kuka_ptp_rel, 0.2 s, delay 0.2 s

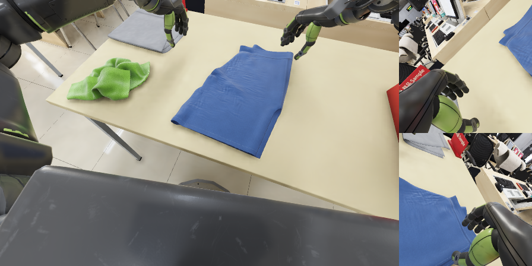R joints 96 52 -86 91 -92 58 -170, 577 -206 118, 6 4 -100, 85 53 7, 50, tips 15 14 125, 21 79 126, 4 79 125, -13 80 122, -28 82 109. L joints 98 45 -90 93 75 -58 32, 591 163 110, 8 -4 -100, -92 38 -9, 50, tips 15 -14 125, 21 -79 125, 4 -79 125, -12 -80 121, -28 -82 109. Torso joints 259. Base. Head 9 63. Camera 83 13 428, 45 6 -89, 15 -99 0

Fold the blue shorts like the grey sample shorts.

R: PTP_REL {A1 0.10, A2 0.19, A3 0.02, A4 0.38, A5 -0.10, A6 0.04, A7 0.22}
R: GRIP(50.0)
L: PTP_REL {A1 0.10, A2 0.19, A3 0.03, A4 0.38, A5 -0.09, A6 -0.08, A7 0.21}
L: GRIP(49.2)
SET_base({forward 16.9, left -16.4, turn_left -4.45})
